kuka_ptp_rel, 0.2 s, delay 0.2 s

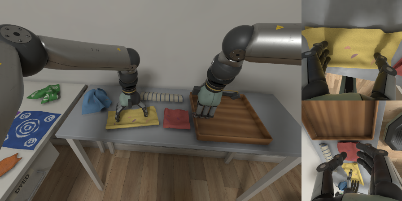R joints 122 33 -115 106 -68 10 -17, 582 -153 134, 26 5 -96, -97 1 -26, 24, tips 0 -22 145, 23 20 147, 0 20 147, -23 20 147. L joints 110 15 -127 76 -64 26 -108, 625 143 26, 0 2 -100, 18 -98 -2, 116, tips 0 68 145, 23 -66 147, 0 -66 147, -23 -66 147. Torso joints 615. Base. Camera 140 7 550, 75 7 -66, 9 -100 0

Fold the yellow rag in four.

L: PTP_REL {A1 -0.13, A2 0.14, A3 0.03, A4 0.28, A5 0.12, A6 -0.27, A7 0.16}
L: GRIP(116.6)
